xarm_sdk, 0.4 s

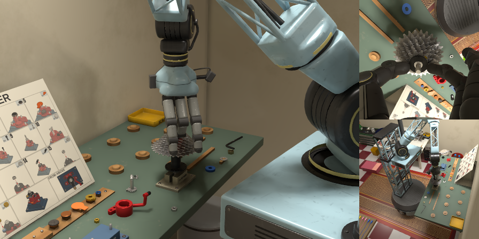R 524 -72 147, 0 0 -100, -82 58 0, 32, tips 0 -30 158, 30 95 176, 0 25 160, -30 95 176. Camera -206 791 618, 60 -72 -36, -77 -64 0
arm.set_servo_cartesian([524.4, -72.3, 146.6, -179.9, 0.2, -125.3])
arm.set_gripper_position(177)
arm.move_thumb(0.0, -30.0, 158.1)
arm.move_index(30.3, 94.7, 175.9)
arm.move_middle(0.0, 25.0, 160.5)
arm.move_ring(-30.3, 94.7, 176.0)

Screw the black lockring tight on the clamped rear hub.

arm.set_servo_cartesian([524.4, -72.1, 146.7, -180.0, 0.1, -125.7])
arm.set_gripper_position(93)
arm.move_thumb(0.0, -16.9, 152.1)
arm.move_index(30.3, 95.7, 175.9)
arm.move_middle(0.0, 3.9, 149.5)
arm.move_ring(-30.3, 95.4, 176.1)
